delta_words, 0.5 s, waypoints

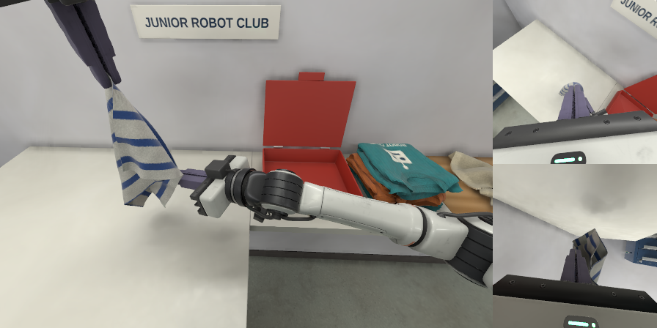R -163 331 350, -85 28 44, -46 0 -89, 3. L -192 94 303, -24 85 46, 70 -18 69, 3. Base. Head 0 40. Camera 1248, 0 65 76, 100 0 0

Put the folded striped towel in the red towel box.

R right 52 up 26 near 45 tipnear 4 ccw 8 tipright 10 close 3 L left 25 down 9 near 45 tipaway 1 cw 32 tipright 2 open 2 B500500500 E500500
